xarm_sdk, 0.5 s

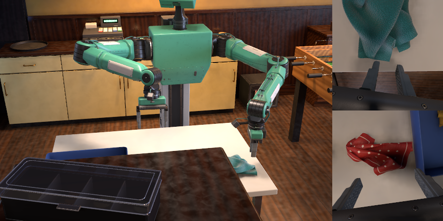R 666 -233 211, 18 -3 -98, 0 -100 3, 100. L 741 196 78, 1 -1 -100, -98 21 -1, 31. Base. Camera 2127 -396 954, -90 14 -42, 16 99 -1
right.set_servo_cartesian([666.0, -233.4, 211.3, 178.3, -10.5, 0.1])
right.set_gripper_position(770)
left.set_servo_cartesian([741.3, 196.3, 78.4, -179.5, -0.5, -102.1])
left.set_gripper_position(239)
base.move(0.0, 0.0, 0.0)

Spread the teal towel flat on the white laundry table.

right.set_servo_cartesian([665.9, -233.4, 211.4, 178.3, -10.5, 0.1])
left.set_servo_cartesian([742.2, 197.8, 61.5, -179.4, -0.4, -104.1])
left.set_gripper_position(215)
